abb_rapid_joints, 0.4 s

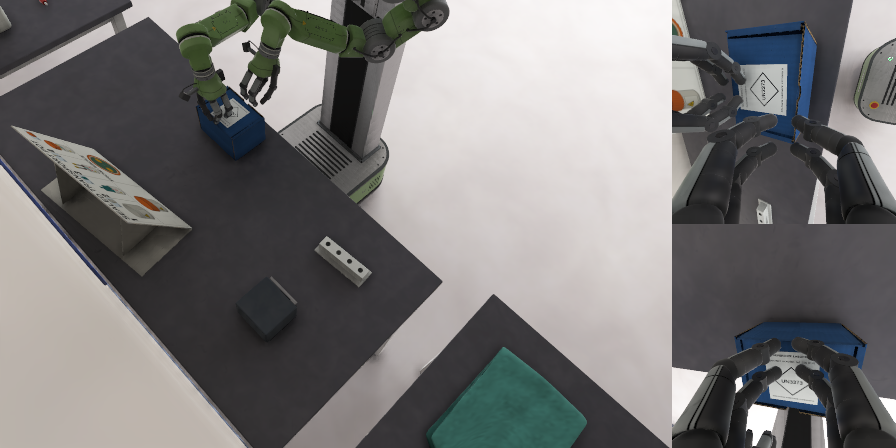R joints -18 6 61 42 143 133 -118, 544 10 137, 0 21 -98, 2 -98 -21, 11, tips 19 -10 146, 18 17 149, -18 21 150, -18 -10 147. L joints -32 -46 83 81 28 -120 72, 432 44 162, 40 1 -92, -92 -4 -40, 15, tips 18 16 146, 18 -15 147, -18 -15 146, -18 15 147. Torso joints 729. Base. Camera 1059 875 1372, -38 -27 -89, -71 70 9
T_ROB_R: MoveAbsJ [-18.4,6.3,61.3,41.8,143.0,133.1,-118.4], vmax, fine, tool0;
T_ROB_R: g_MoveTo 11.0;
T_ROB_R: Set_thumb [18.7,-10.3,146.5];
T_ROB_R: Set_index [18.4,16.7,148.9];
T_ROB_R: Set_middle [-18.4,21.2,150.2];
T_ROB_R: Set_ring [-18.4,-10.5,146.8];
T_ROB_L: MoveAbsJ [-32.2,-46.5,83.2,80.7,28.0,-120.4,71.8], vmax, fine, tool0;
T_ROB_L: g_MoveTo 15.0;
T_ROB_L: Set_thumb [18.1,15.6,146.3];
T_ROB_L: Set_index [18.4,-15.4,146.6];
T_ROB_L: Set_middle [-18.4,-15.5,146.3];
T_ROB_L: Set_ring [-18.4,15.4,146.5];
Set_torso [728.6];
Set_base [0.0,0.0,0.0];

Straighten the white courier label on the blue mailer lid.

T_ROB_R: MoveAbsJ [-20.1,2.6,65.8,42.1,138.1,136.8,-119.7], vmax, fine, tool0;
T_ROB_R: g_MoveTo 4.4;
T_ROB_R: Set_thumb [18.7,-10.4,146.5];
T_ROB_R: Set_index [18.4,10.5,147.3];
T_ROB_R: Set_middle [-18.4,10.0,146.7];
T_ROB_R: Set_ring [-18.4,-10.4,146.9];
T_ROB_L: MoveAbsJ [-15.4,-39.8,83.9,76.6,41.0,-129.8,63.8], vmax, fine, tool0;
T_ROB_L: g_MoveTo 15.2;
T_ROB_L: Set_index [18.4,-15.7,146.7];
T_ROB_L: Set_middle [-18.4,-15.7,146.3];
T_ROB_L: Set_ring [-18.4,15.7,146.6];
Set_base [-0.1,0.0,0.0];
